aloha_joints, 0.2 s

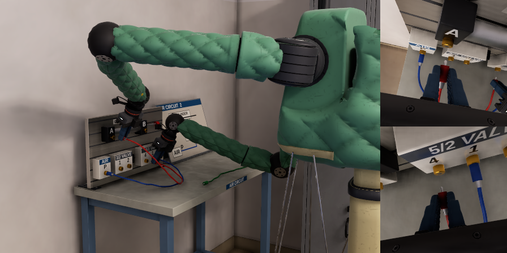R joints 25 17 -20 98 16 -86 26, 868 -206 875, 49 5 -87, -5 -100 -8, 13. L joints 99 26 -117 98 -117 53 -96, 878 15 1021, 49 -10 -87, -6 -99 9, 13. Torso joints 795. Base. Camera -378 1593 1381, 50 -85 -16, -86 -51 0
[1.732, 0.456, -2.045, 1.715, -2.034, 0.929, -1.682, 0.12, 0.433, 0.295, -0.349, 1.704, 0.287, -1.496, 0.454, 0.12, 0.795, 0.000, 0.000, 0.000]

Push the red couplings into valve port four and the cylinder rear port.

[1.726, 0.450, -2.041, 1.677, -2.013, 0.915, -1.717, 0.00, 0.455, 0.291, -0.347, 1.669, 0.293, -1.486, 0.443, 0.00, 0.795, 0.000, 0.000, 0.000]
